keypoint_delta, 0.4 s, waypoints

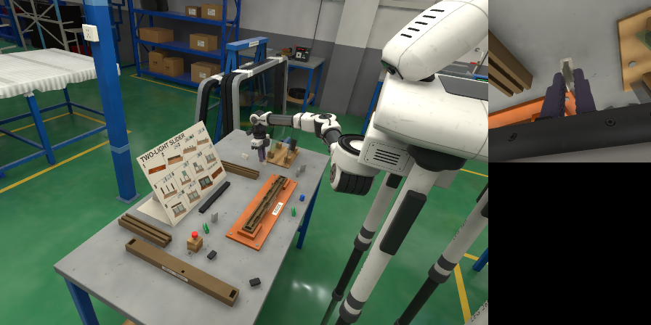R 162 742 1243, 21 97 -12, 56 -2 82, 13. Base. Camera 804, 5 53 85, 100 -9 0

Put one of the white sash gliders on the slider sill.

R506485407492497496489497462 B500500500
